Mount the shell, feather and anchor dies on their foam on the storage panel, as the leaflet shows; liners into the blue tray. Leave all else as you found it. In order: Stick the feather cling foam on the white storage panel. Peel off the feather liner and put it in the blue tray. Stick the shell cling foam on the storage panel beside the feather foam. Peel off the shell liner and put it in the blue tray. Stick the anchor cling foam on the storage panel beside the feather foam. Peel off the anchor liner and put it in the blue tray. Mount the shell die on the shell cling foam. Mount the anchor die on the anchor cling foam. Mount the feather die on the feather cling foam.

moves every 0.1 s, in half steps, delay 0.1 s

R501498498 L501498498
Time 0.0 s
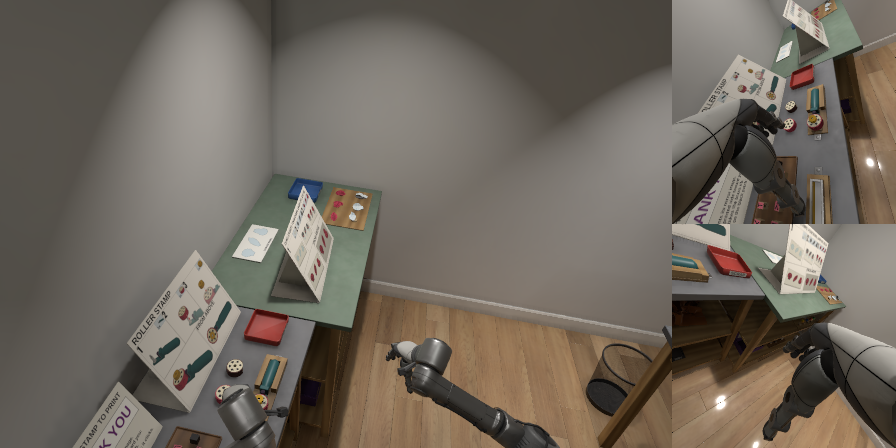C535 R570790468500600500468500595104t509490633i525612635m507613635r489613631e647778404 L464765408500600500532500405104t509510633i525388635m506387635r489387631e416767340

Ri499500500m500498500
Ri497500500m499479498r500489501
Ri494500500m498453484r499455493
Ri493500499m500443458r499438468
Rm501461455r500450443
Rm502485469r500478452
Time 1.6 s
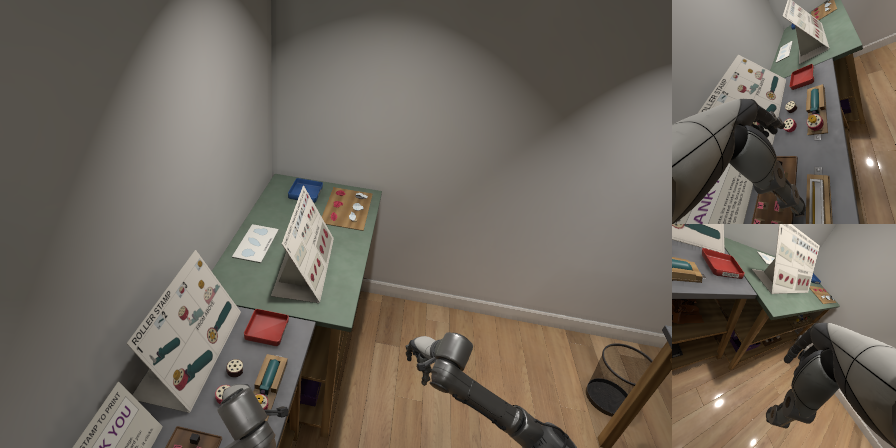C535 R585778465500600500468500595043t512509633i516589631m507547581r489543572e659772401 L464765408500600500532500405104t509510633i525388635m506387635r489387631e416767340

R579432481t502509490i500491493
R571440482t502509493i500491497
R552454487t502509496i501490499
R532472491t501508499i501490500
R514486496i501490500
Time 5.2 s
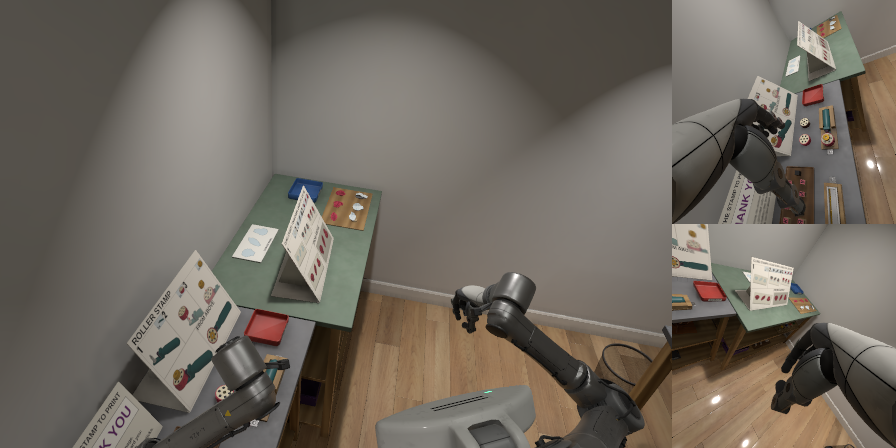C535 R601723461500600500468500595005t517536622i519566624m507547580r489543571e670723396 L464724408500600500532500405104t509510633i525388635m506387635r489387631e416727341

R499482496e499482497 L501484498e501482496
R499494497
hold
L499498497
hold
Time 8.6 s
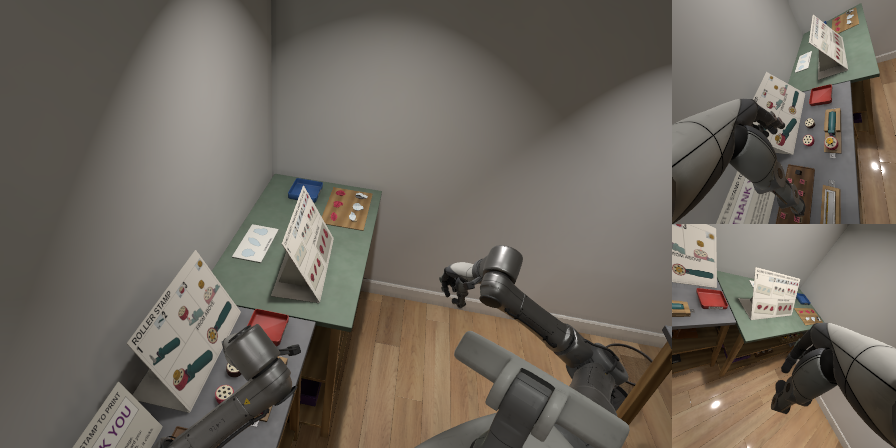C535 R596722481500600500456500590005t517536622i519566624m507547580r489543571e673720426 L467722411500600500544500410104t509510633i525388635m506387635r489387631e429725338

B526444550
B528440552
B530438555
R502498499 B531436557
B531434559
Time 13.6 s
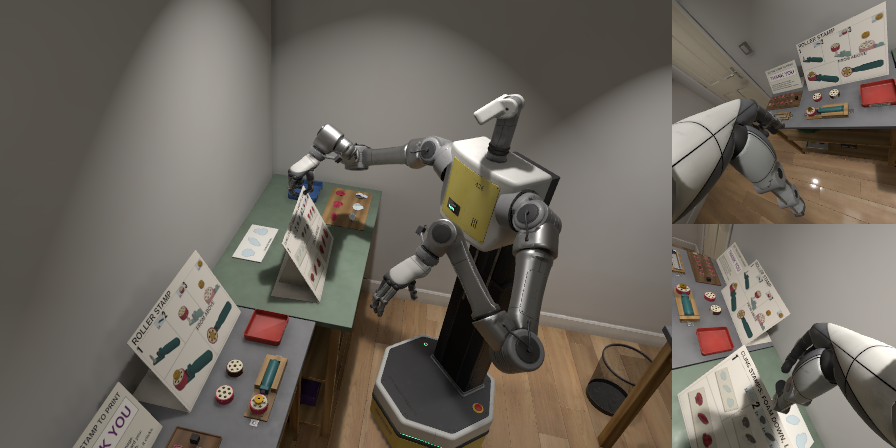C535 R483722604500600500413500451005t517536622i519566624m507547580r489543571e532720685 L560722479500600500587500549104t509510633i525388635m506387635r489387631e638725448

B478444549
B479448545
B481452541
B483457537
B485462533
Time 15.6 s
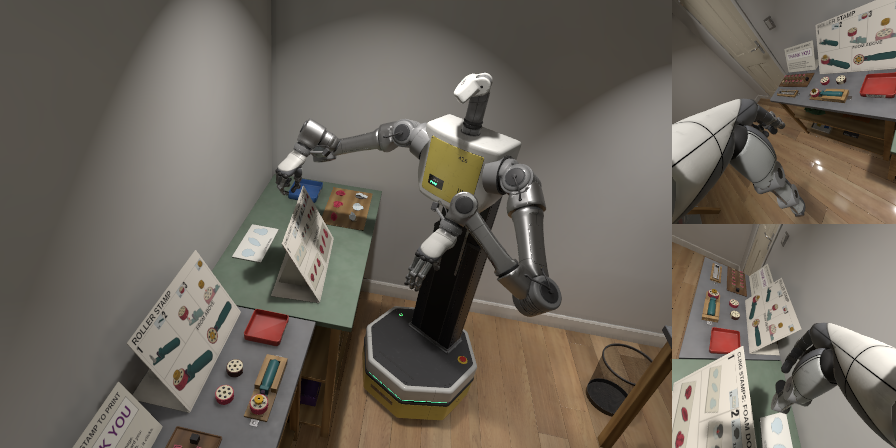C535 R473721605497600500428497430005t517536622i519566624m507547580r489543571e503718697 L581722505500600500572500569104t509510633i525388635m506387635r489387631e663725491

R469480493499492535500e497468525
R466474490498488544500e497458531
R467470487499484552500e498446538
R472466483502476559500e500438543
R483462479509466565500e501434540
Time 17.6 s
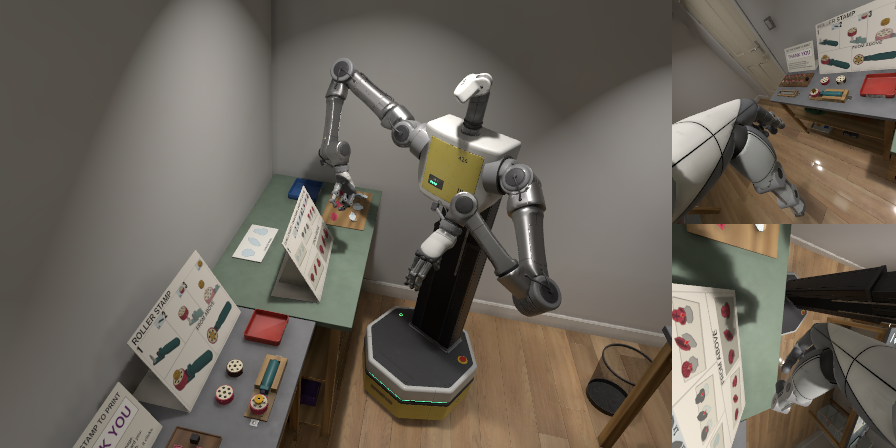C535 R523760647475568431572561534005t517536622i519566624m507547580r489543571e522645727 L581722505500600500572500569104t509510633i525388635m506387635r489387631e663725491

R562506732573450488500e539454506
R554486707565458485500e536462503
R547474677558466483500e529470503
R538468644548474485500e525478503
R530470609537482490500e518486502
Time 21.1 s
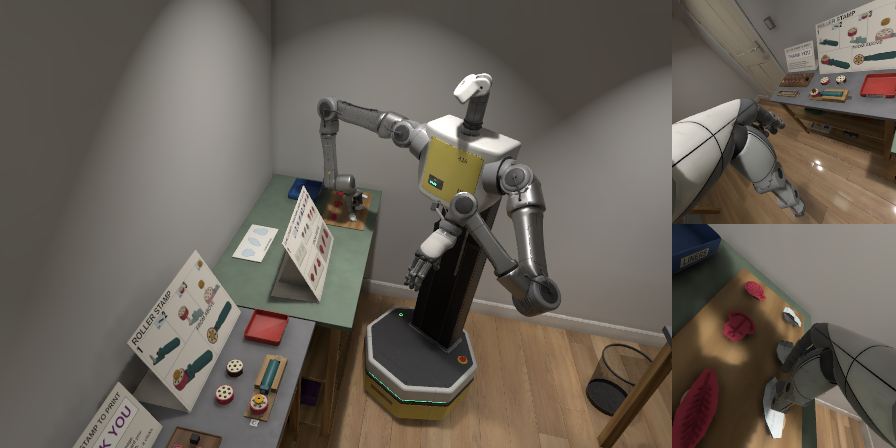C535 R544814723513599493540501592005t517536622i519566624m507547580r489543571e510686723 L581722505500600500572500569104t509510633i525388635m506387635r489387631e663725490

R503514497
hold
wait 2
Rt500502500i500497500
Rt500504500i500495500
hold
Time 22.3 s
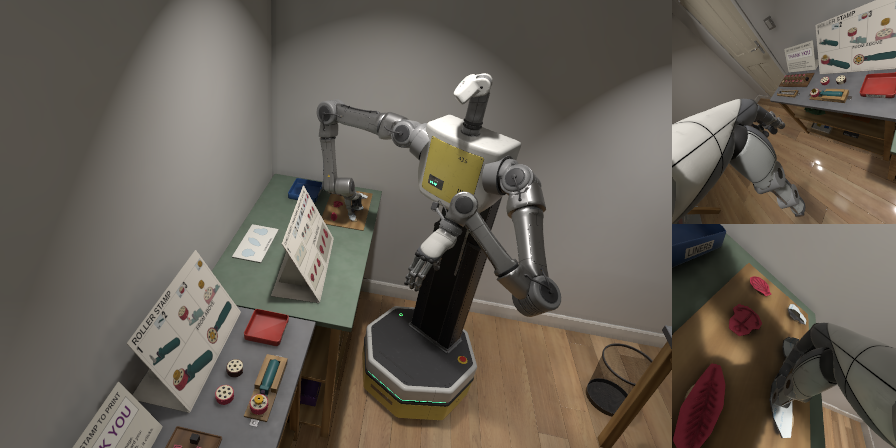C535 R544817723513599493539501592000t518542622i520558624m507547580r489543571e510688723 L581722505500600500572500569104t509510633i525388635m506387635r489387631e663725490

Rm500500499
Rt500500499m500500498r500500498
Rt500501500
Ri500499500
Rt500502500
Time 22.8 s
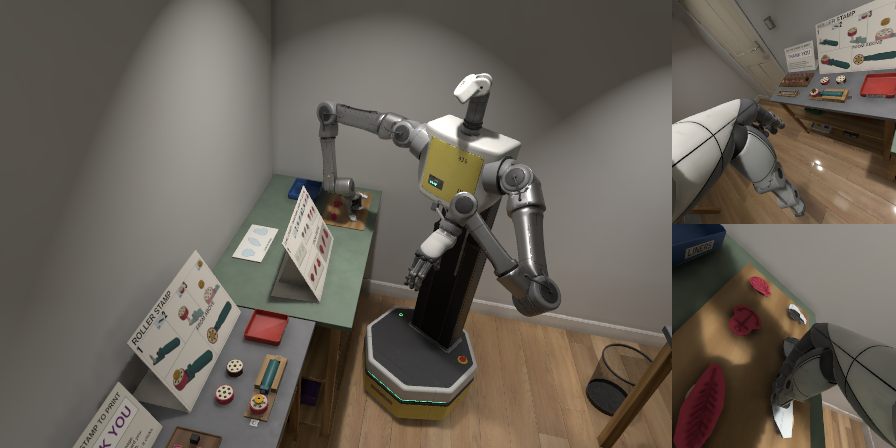C535 R544817723513599493539501592000t518541622i520558624m507547578r489543570e510688723 L581722505500600500572500569104t509510633i525388635m506387635r489387631e663725490

hold
hold
R502494499
R501486497
R500478496t500501499
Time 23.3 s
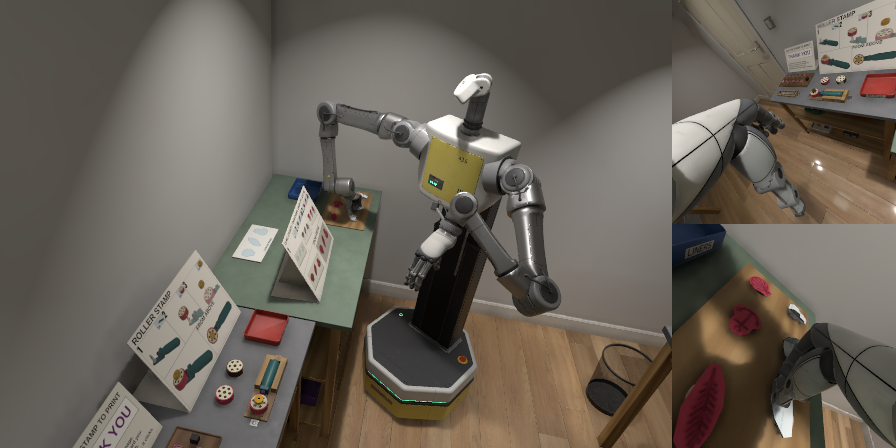C535 R544817723513599493539501592000t518542623i520558624m507547578r489543569e510688723 L581722505500600500572500569104t509510633i525388635m506387635r489387631e663725490

R500474494t500502499i500498499
R500468494
R500466496
R502466499i500499500
R503472501
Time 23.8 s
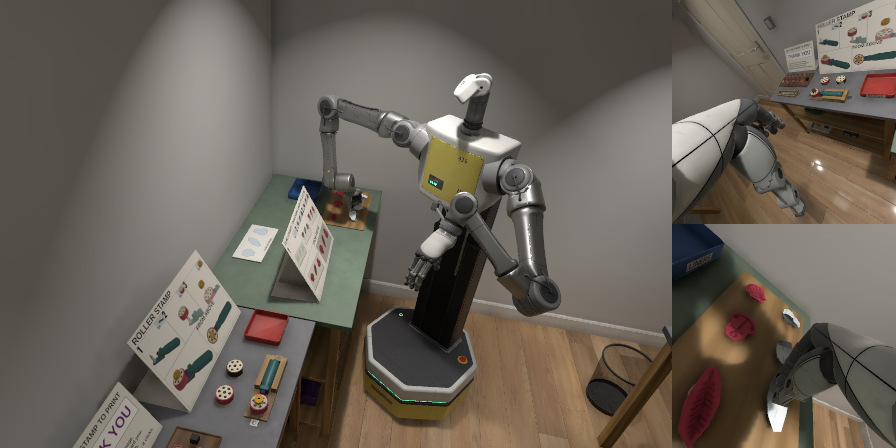C535 R543810722513599493539501592000t518543622i519557624m507547578r489543569e511681724 L581722505500600500572500570104t509510633i525388635m506387635r489387631e663725490

hold
hold
hold
hold
R494480496500498500500
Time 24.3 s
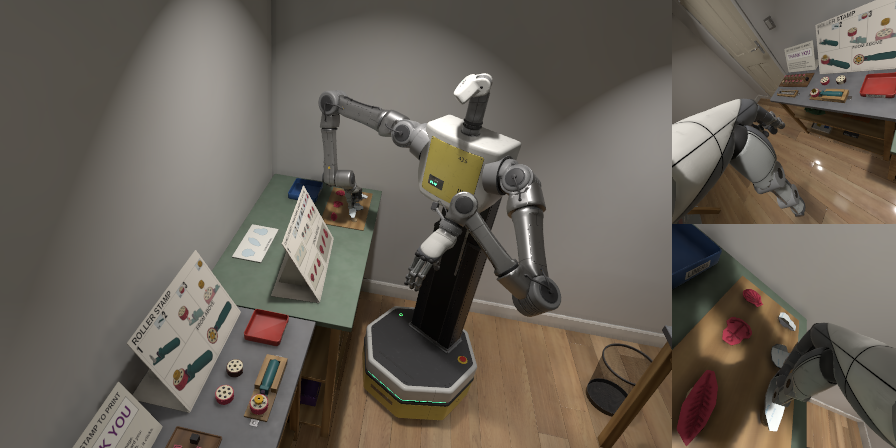C535 R543806722513599493539501592000t518543622i519557624m507547578r489543569e511678725 L581722505500600500572500569104t509510633i525388635m506387635r489387631e663725490

R480460493498496501500
R452442489496490501500
R426434488497486503500
R401442490495482504500
R384456494495480504500
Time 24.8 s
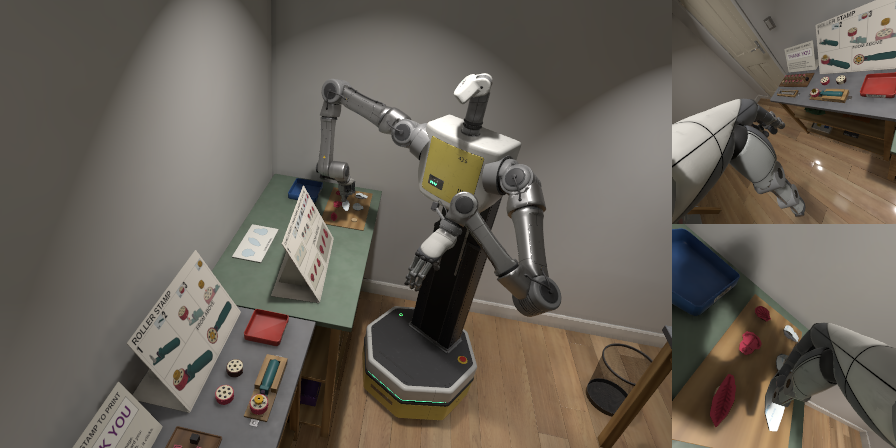C535 R531794720513599493532503595000t518543622i519557624m507547578r489543569e514667726 L581722505500600500572500570104t509510633i525388635m506387635r489387631e663725490

R372466497495480504500
R371470500495480504500
R373470499495480504500
R373470494493480505500t499501500
R373474484493480505500
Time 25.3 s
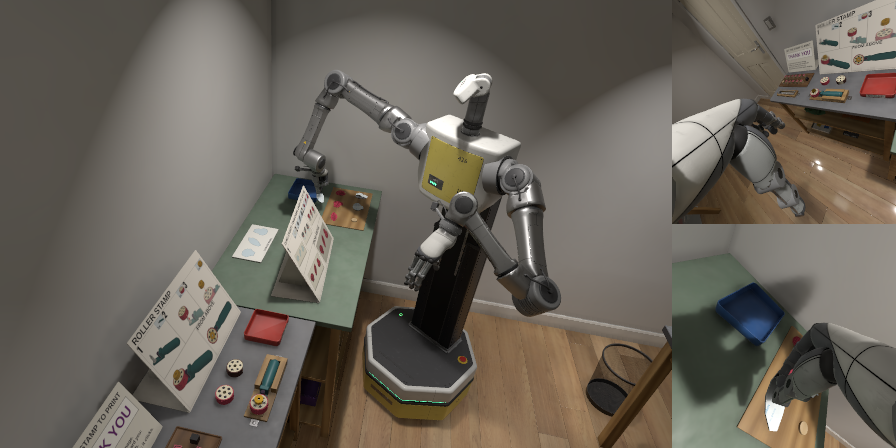C535 R495786719512599490513509599000t518543622i519557624m507547578r489543569e516658726 L581722505500600500572500569104t509510633i525388635m506387635r489387631e663725490

R375482472495478504500
R381492455495478504500
R387502437493478505500e461540466
R397512420493478505500i500498499
R407520408493478505500
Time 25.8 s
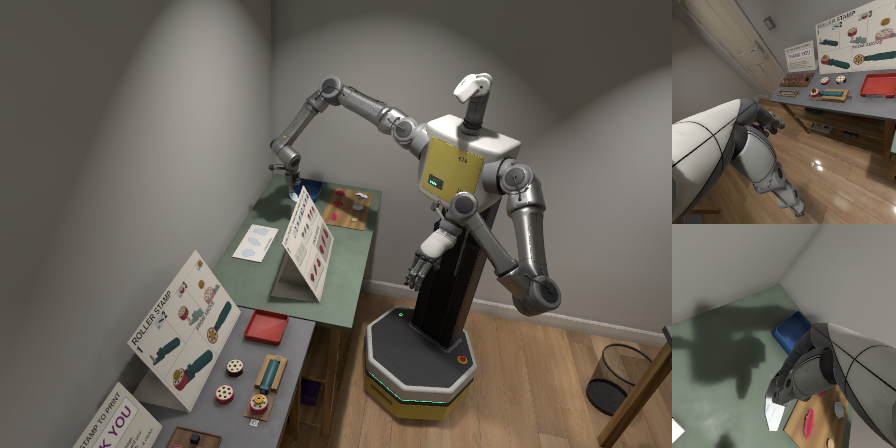C535 R464784706513598486493515599000t518543622i519557624m507547578r489543569e508667719 L581722505500600500572500569104t509510633i525388635m506387635r489387631e663725491

R420526401495480504500
R422528395495480504500
R424530395495480504500
R426532394493480505500
R430540401493480505500
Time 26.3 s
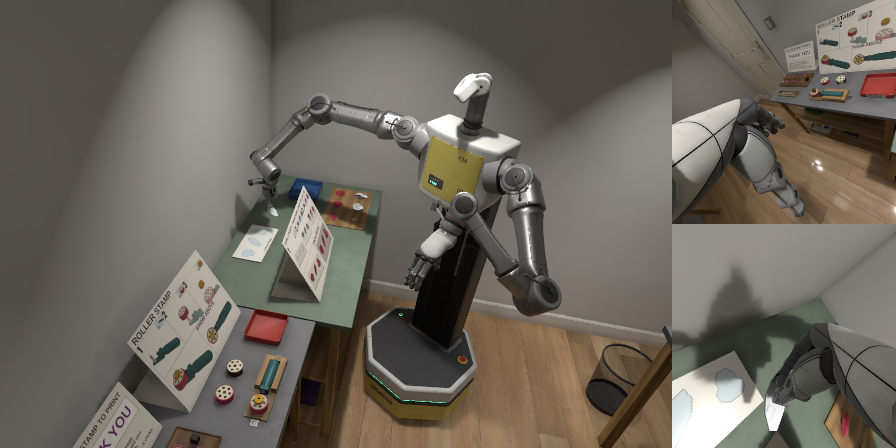C535 R442792680514598483476520595000t518543622i519557624m507547578r489543569e497683703 L581722505500600500572500570104t509510633i525388635m506387635r489387631e663725491

R439550410495482504500
R452564427497484503500
R466572447497488503500
R480566467497490503500
R490550480497494503500
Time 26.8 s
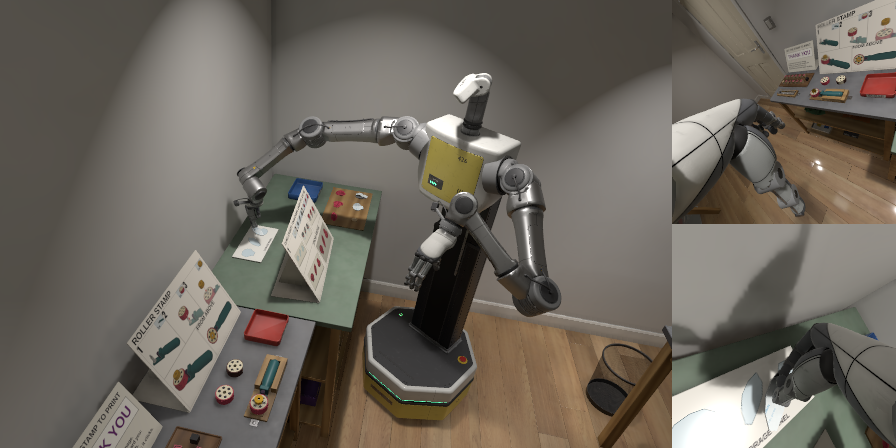C535 R430807663516597482464523590000t518543622i519557624m507547578r489543569e492700685 L581722505500600500572500569104t509510633i525388635m506387635r489387631e663725491

R498526490
R501510497
R503500501
hold
R504498499
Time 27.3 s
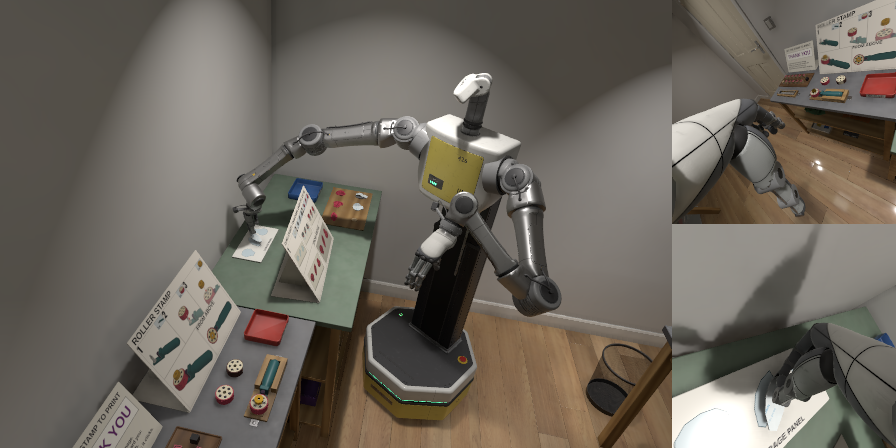C535 R429811662515597481463523590000t518543622i519557624m507547578r489543569e493704683 L581722505500600500572500569104t509510633i525388635m506387635r489387631e663725491

R499506496501498502500
R495516493
R495518493
R498516494
R499512498
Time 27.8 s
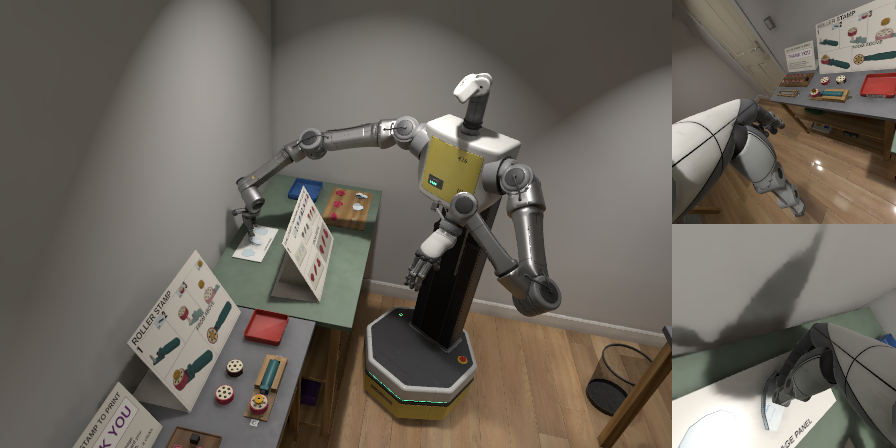C535 R428815661515597482462523590000t518543622i519557624m507547578r489543569e493707679 L581722505500600500572500570104t509510633i525388635m506387635r489387631e663725491

R503510501
R503508503
R503508501
R502506499
R502504499
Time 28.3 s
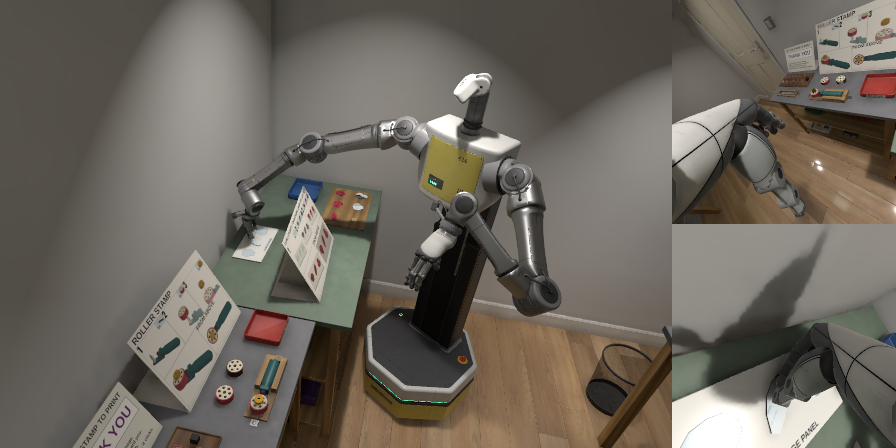C535 R427817661515597482462523590000t518542622i520557623m507547578r489543569e493710678 L581722505500600500572500569104t509510633i525388635m506387635r489387631e663725491

R502504499
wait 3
Rt500506498i500498500m500500499r500501499
Rt501509497i501495498m500500497r500501497
Rt501510496i501494497m500500497
Rt501510496m500500497r500500497
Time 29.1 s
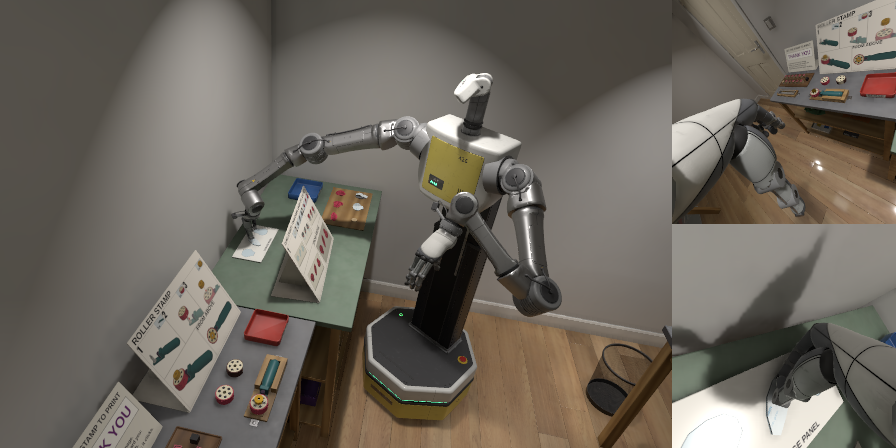C535 R427818661514597482462522590000t518542622i520556623m507547576r489544568e493711677 L581722505500600500572500569104t509510633i525388635m506387635r489387631e663725491

R504498500t501509497i501495498m500500497r500500497
R503494501t501509497m500500497r500501497
R503490501t501509496m500500497r500501497
R501482502t501509496m500500497r500501497
R501472502t500508496m500501497
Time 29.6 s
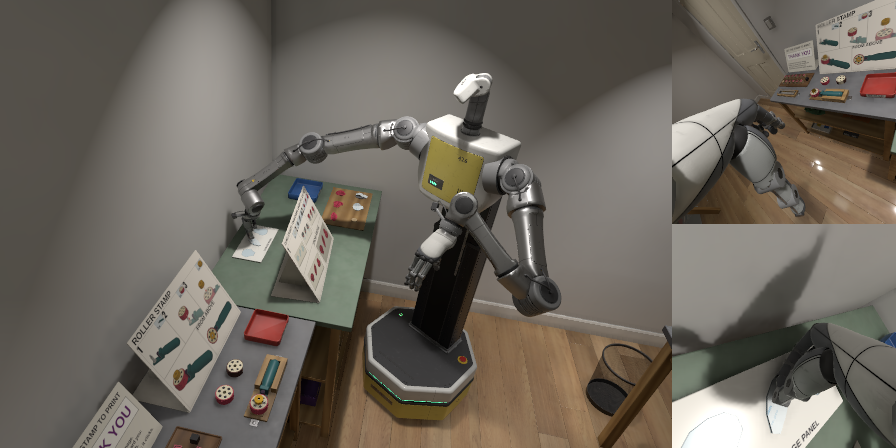C535 R427817661515597482462523590000t519544622i520556623m507547571r489545563e493709678 L581722505500600500572500569104t509510633i525388635m506387635r489387631e663725491

R503466501t500508497i501494497r500501498
R504460500t500508497m500501498
R504460499t500508497m500501499
R502470499t500508497
Rt500507497
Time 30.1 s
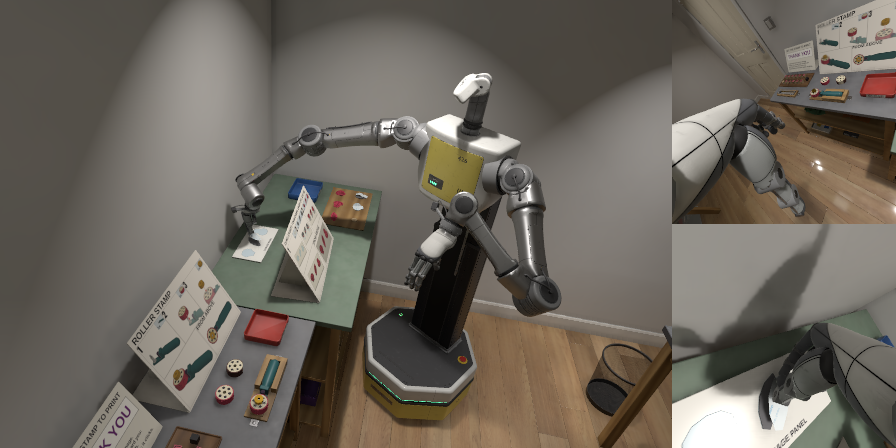C535 R427808661514597482461522590000t519544622i520556623m507548568r489546560e492702682 L581722505500600500572500569104t509510633i525388635m506387635r489387631e663725491

Rt500507497
Rt500508497
R505496502t500508497
R509482512500502500500t500508497
R516468528501504502500t500508496
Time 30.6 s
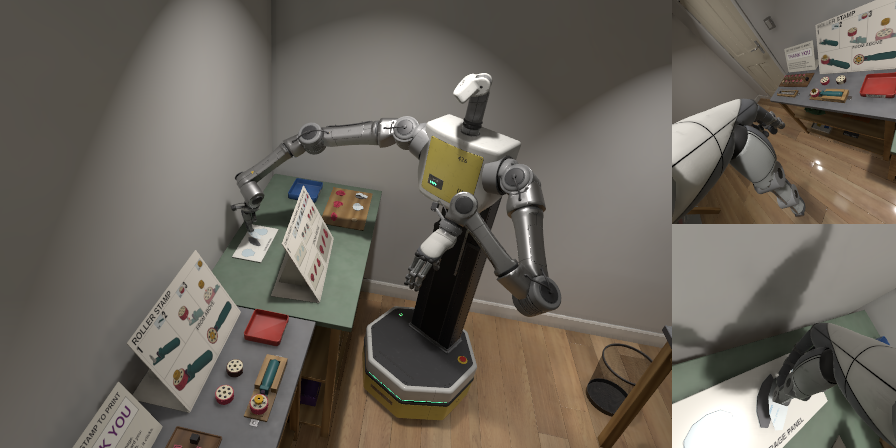C535 R428807662515597482462522590000t519544622i520556623m507548568r489546560e492701684 L581722505500600500572500569104t509510633i525388635m506387635r489387631e663725491

R528462554499508503500t500508496
R541464581498512501500t500508497
R551476600498516501500t500507497
R556488613498518501500t500507497
R557496615498518501500t500508497e529464568
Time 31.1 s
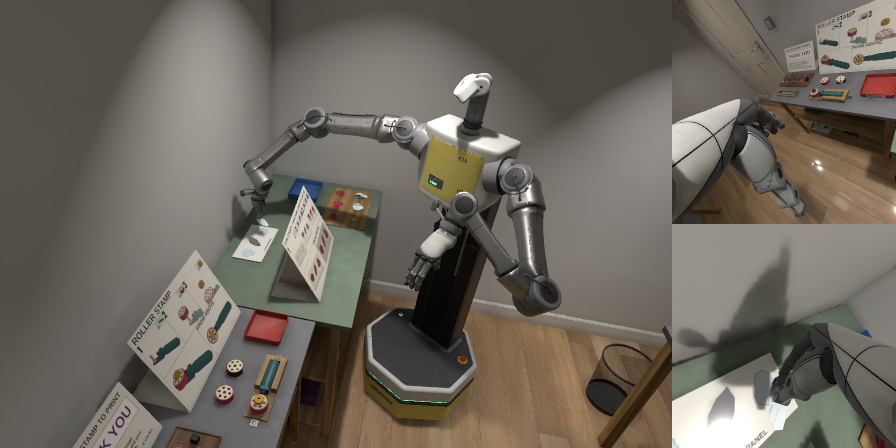C535 R437800683510597480472523593000t519544622i520556623m507548568r489546560e497689703 L581722505500600500572500569104t509510633i525388635m506387635r489387631e663725491

R557496617500518500500t500508497e531462561
R557498615500516500500t500508497e530466555
R557498617498516501500t500508496e531468552
R559496616498518501500t500508496
R559496616498518501500t500508497
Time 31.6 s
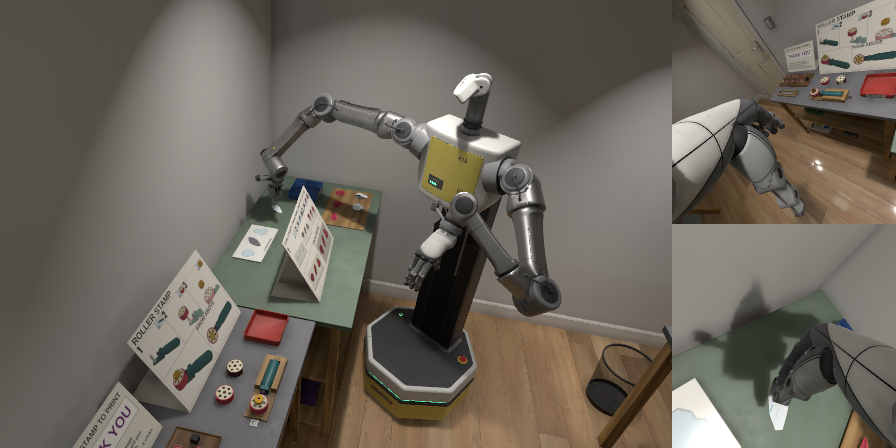C535 R450801710506597478485523596000t519544622i520556623m507548568r489546560e504681715 L581722505500600500572500570104t509510633i525388635m506387635r489387631e663725491

R557498615498518501500t500508497i501494498
R557498615498518501500t500508497
R557496615498516501500t500508496
R557496617498516501500t500508496i501494497
R557496617501518502500t500508496
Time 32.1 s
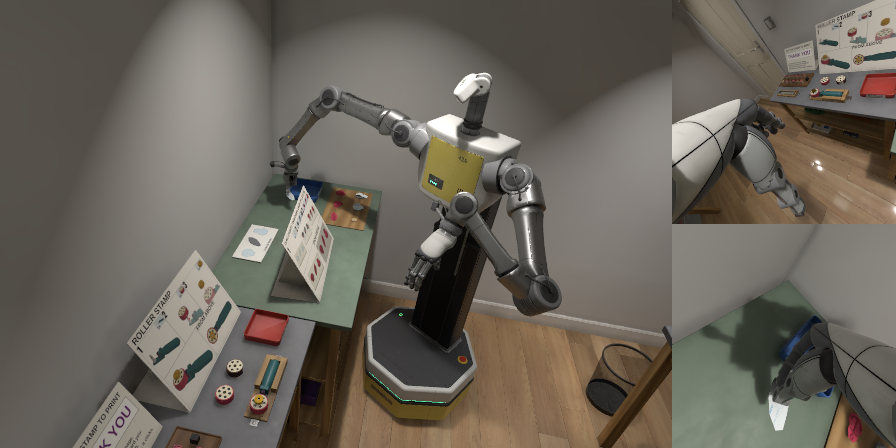C535 R466801743502597475501525597000t519544622i520556624m507548568r489546560e513673727 L581722505500600500572500569104t509510633i525388635m506387635r489387631e663725491

R556500613501518502500t500508497
R555512605499516503500t500508496
R549528597499516503500t500508496
R539550577499514503500t500508496
R528562555501512502500t500508496
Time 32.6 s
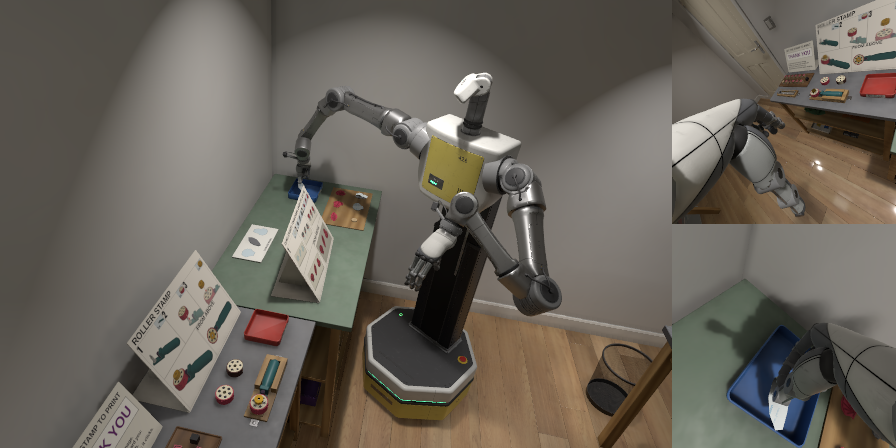C535 R478806769496597474515526595000t519544622i520556624m507549568r489546560e519679733 L581722505500600500572500570104t509510633i525388635m506387635r489387631e663725491

R520558533501508502500t500508496
R512544519t500508496
R507524508501502502500t500508497
Rt500508497
Rt500508496
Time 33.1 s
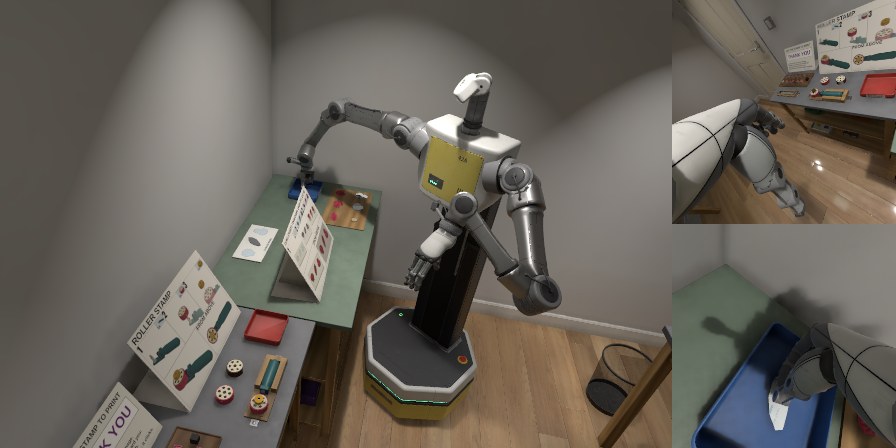C535 R480816774495597475519526595000t519544622i520556624m507549568r489546560e522690735 L581722505500600500572500569104t509510633i525388635m506387635r489387631e663725491

Rt500508496
Rt500508496
Rt500508497
Rt500504499i500497499
R503496497499500498500t500500499i500499500
R503494497t500499500i500501500
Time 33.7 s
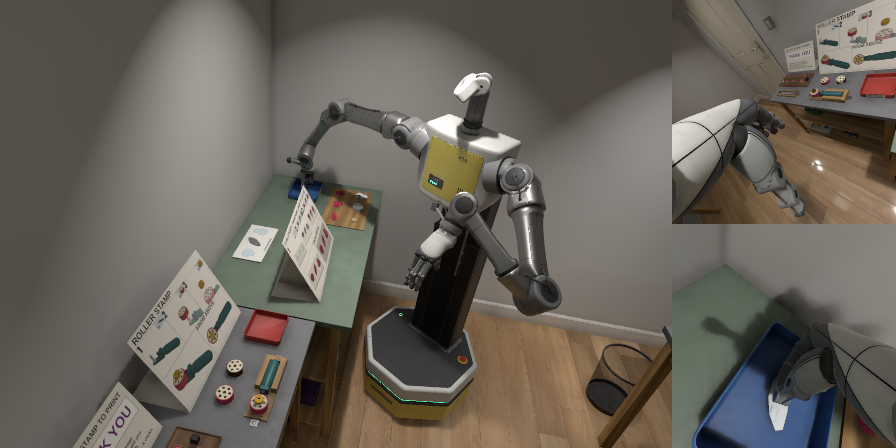C535 R480816774495597475519526595000t519544622i520556624m507548568r489546560e522690735 L581722505500600500572500569104t509510633i525388635m506387635r489387631e663725491

R504494499
R504492499t500500499i500501500
R502488499t500499500i500501500
R503480501t499495500i499506500m500500501r500500501
R503472501t499492500i499509499m500499506r500498505
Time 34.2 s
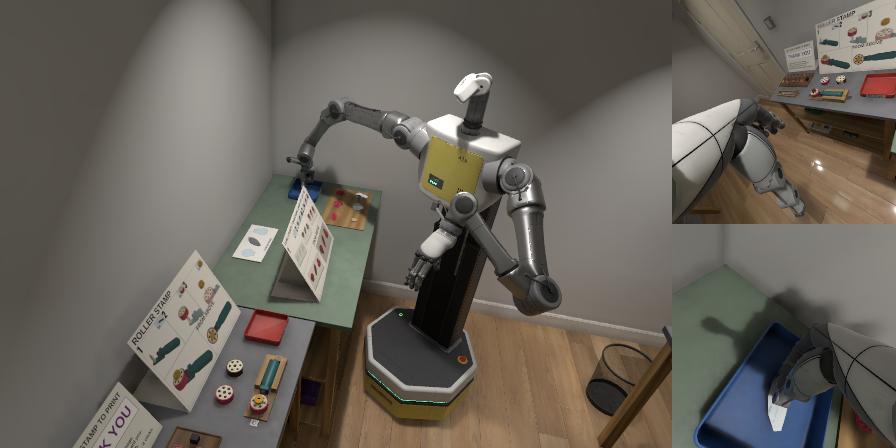C535 R480815773495597475519526595000t518542622i520558624m507549568r489546560e521688735 L581722505500600500572500569104t509510633i525388635m506387635r489387631e663725491

R507464497t499494500i499507500m500498508r500499506
R519458493503500501500t500498500m500499508r500499506
R541452484507498502500m499500506r500499506
R566448472512496502500m499500502
R586456462512496502500m500500502r500499503
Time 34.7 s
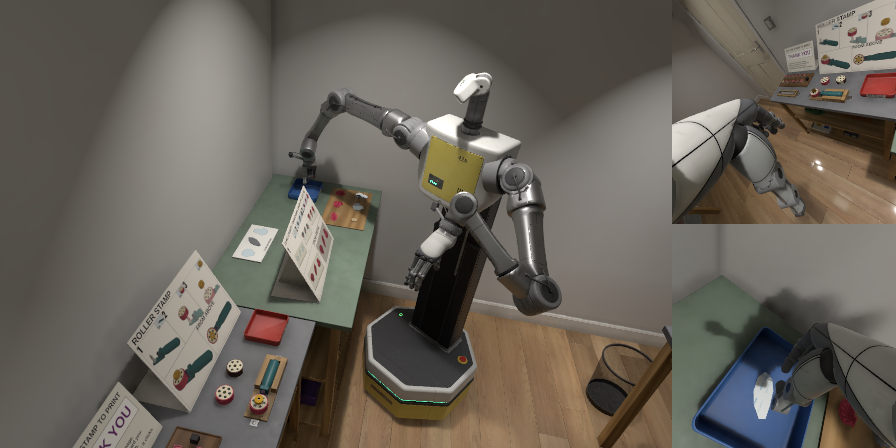C535 R486805771495597478518523596005t517535622i518566624m507547578r489544569e520672733 L581722505500600500572500570104t509510633i525388635m506387635r489387631e663725491

R597476457511496500500
R601490456513496499500
R605498456514494499500
R609500455515494500500
R616500450516494502500
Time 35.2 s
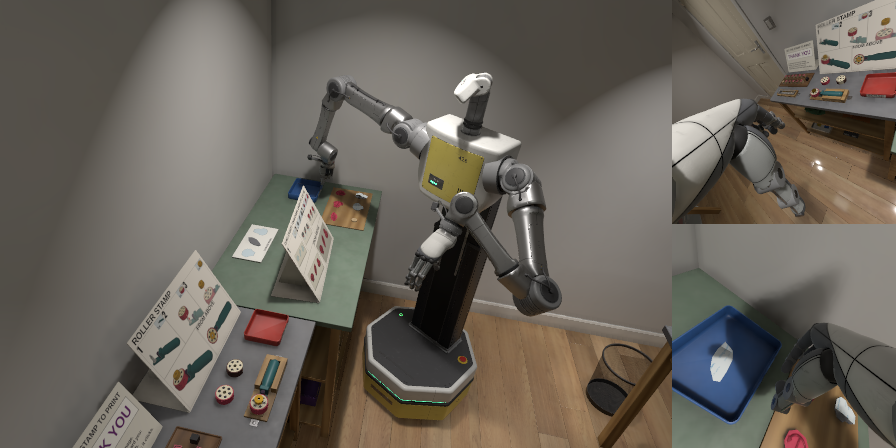C535 R508800762494599488514513598005t517536622i519566624m507547579r489543571e519664731 L581722505500600500572500570104t509510633i525388635m506387635r489387631e663725491

R620498446517494504500m500500501e493524498
R622500445517494504500e488542498
R622502445517492504500
R616510450516494502500
R605524456516494502500
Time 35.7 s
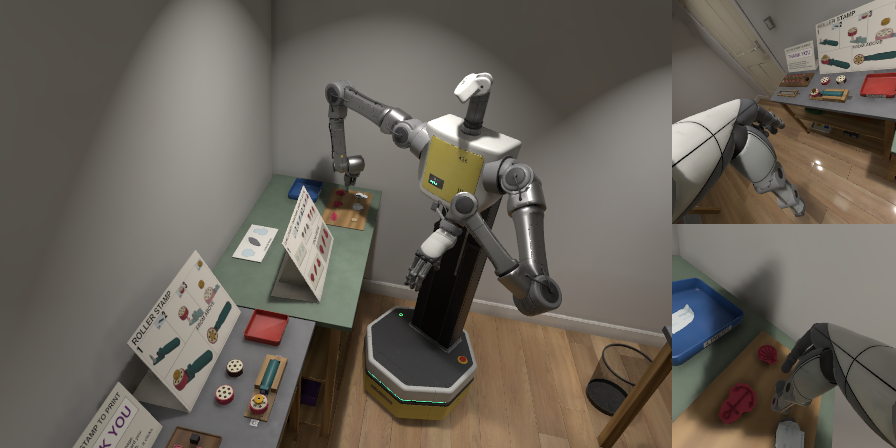C535 R541800748491600502507499600005t517536622i519566624m507546580r489543571e517675731 L581722505500600500572500569104t509510633i525388635m506387635r489387631e663725491

R579534466512496502500
R553534477508498503500
R527524487
hold
R504500500502500499500
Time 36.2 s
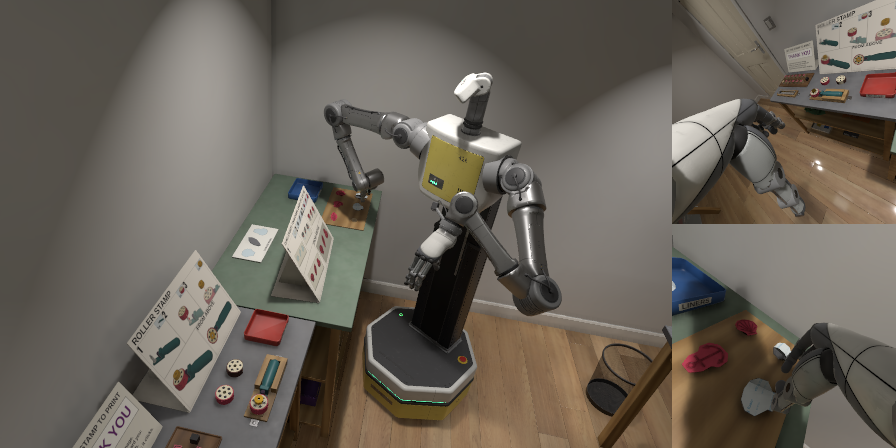C535 R555807741489599509505491600005t517536622i518566624m507546580r489543571e518693731 L581722505500600500572500569104t509510633i525388635m506387635r489387631e663725491

hold
hold
R492508501
R479518502
R475526503499500498500
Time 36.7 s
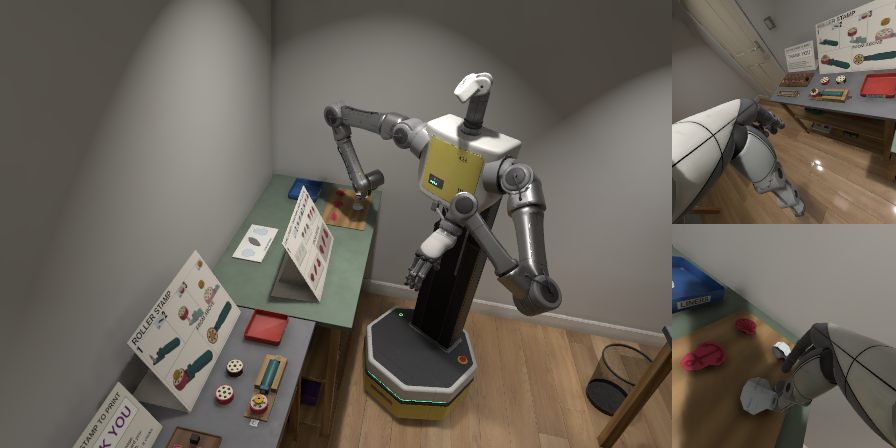C535 R554808742489599510505491599005t517536622i519566624m507546580r489543571e517693730 L581722505500600500572500569104t509510633i525388635m506387635r489387631e663725491

R482526503
R490526502
R498524501
R502516499
hold
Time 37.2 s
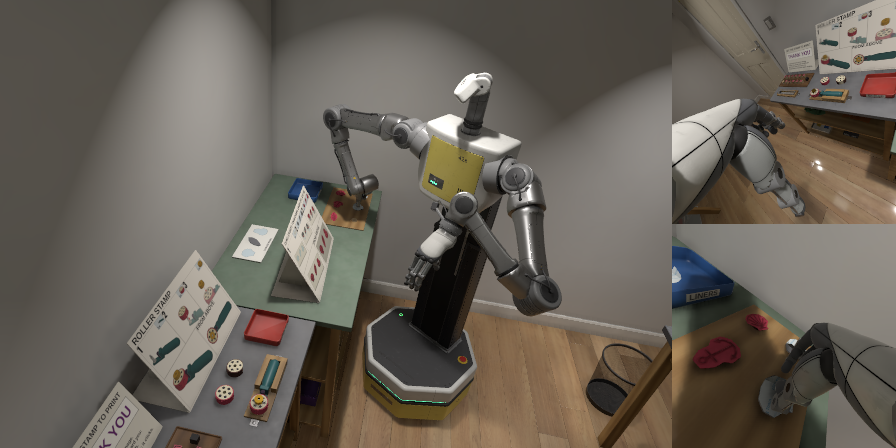C535 R551815742491599509505491599005t517536622i519566624m507546580r489543571e517697729 L581722505500600500572500569104t509510633i525388635m506387635r489387631e663725491

R502500499
hold
Ri500499500
Rt500503501i500495500
Rt501504501
Rt501505500i501494499
Rt501506500i501494500
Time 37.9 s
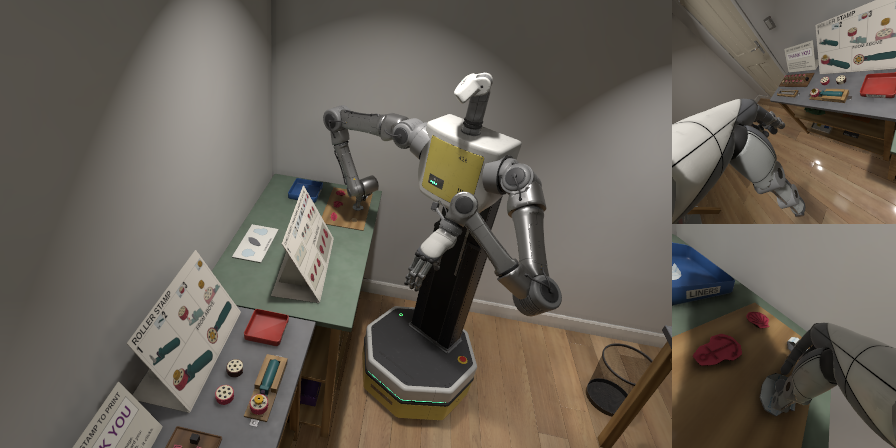C535 R550816742490599509505491599001t518538623i519563624m507546580r489543571e517697729 L581722505500600500572500570104t509510633i525388635m506387635r489387631e663725491

Rt501506500i501495500
Rt500502500i500498500
Rt500501499i500499499m500501499r500500499
hold
Rm500500498r500500498
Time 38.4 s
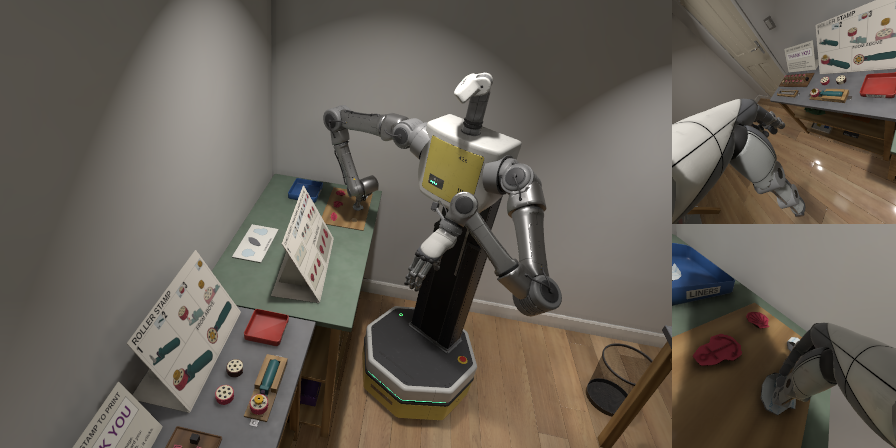C535 R550816742490599509505491599000t518542623i519559625m507547580r489543571e517697729 L581722505500600500572500569104t509510633i525388635m506387635r489387631e663725491

Ri500499499
hold
hold
R502496499
R502492499
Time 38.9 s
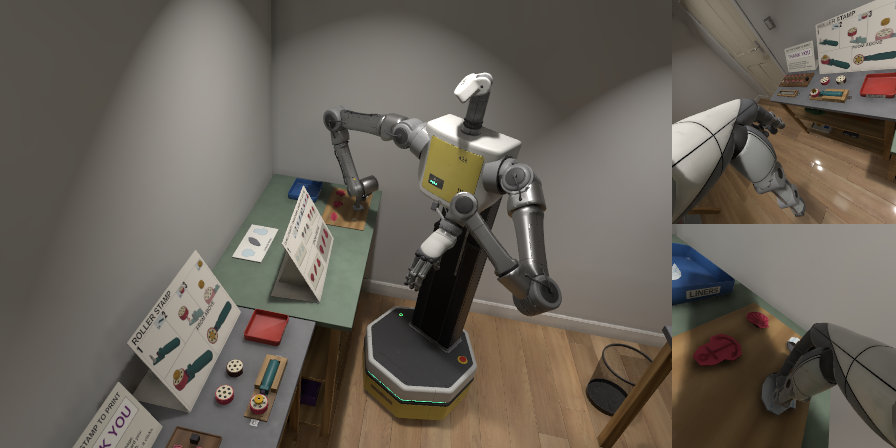C535 R550816742490599509505491599000t518542622i519559624m507547578r489543569e517697729 L581722505500600500572500569104t509510633i525388635m506387635r489387631e663725491

R503486497
R502478495
R502472493
R502468495
R503466497
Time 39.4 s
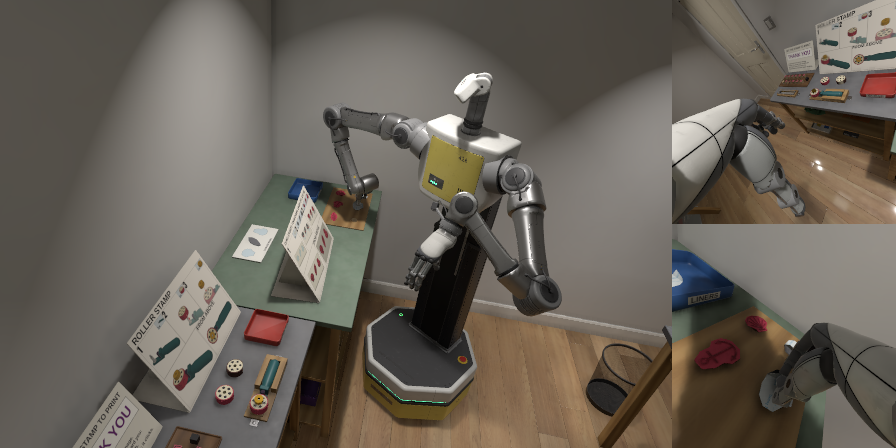C535 R550811741490599510505491599000t518542622i519558623m507547578r489543569e517692730 L581722505500600500572500569104t509510633i525388635m506387635r489387631e663725491

R502466499
R502476499
R502488499
hold
hold
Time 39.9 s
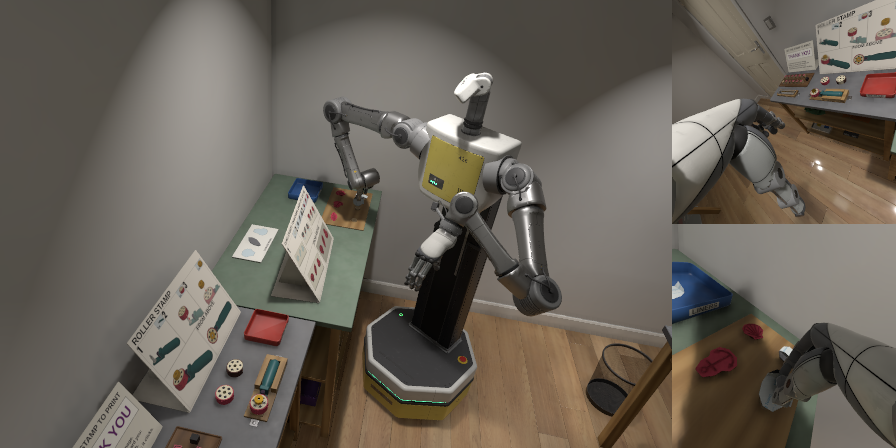C535 R550805741490599509505491599000t518542622i519558623m507547578r489543569e517688730 L581722505500600500572500570104t509510633i525388635m506387635r489387631e663725491

R493482494
R480464488498500501500
R453454480496502500500
R426456476496504500500
R400470475494504500500
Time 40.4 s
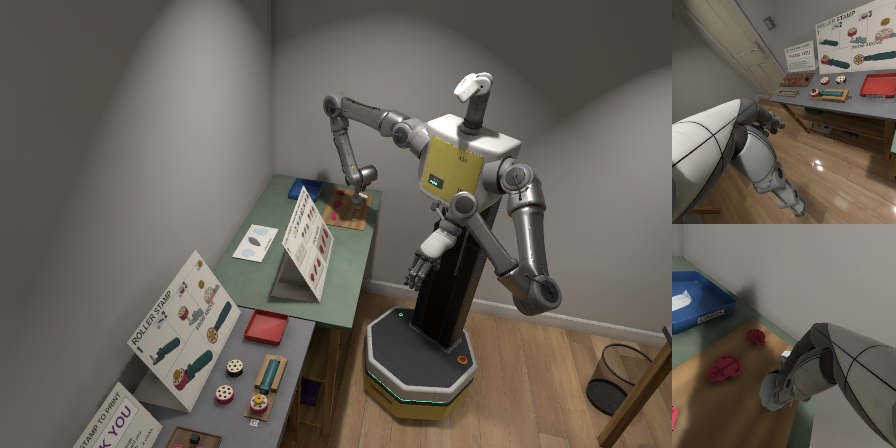C535 R543798738491599508506493600000t518542622i519558623m507547578r489543569e516675729 L581722505500600500572500570104t509510633i525388635m506387635r489387631e663725491

R383488477494504500500
R376500480494504500500
R376502480494502500500
R376502480492502501500
R376502480492504501500
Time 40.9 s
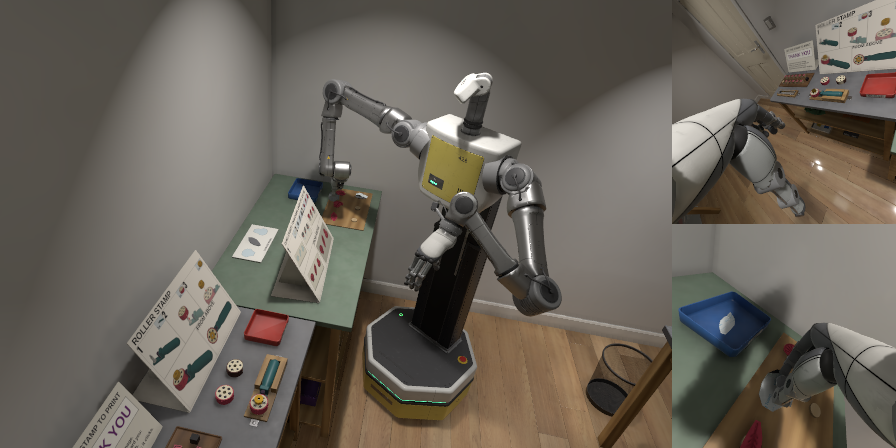C535 R512796732491600503509497600000t518542622i519558623m507547578r489543569e515667727 L581722505500600500572500569104t509510633i525388635m506387635r489387631e663725491

R376502480492504501500
R378500480494504500500
R378500473494504500500e479522480
R380500464494504500500e475530475
R389500447493502503500e470534469
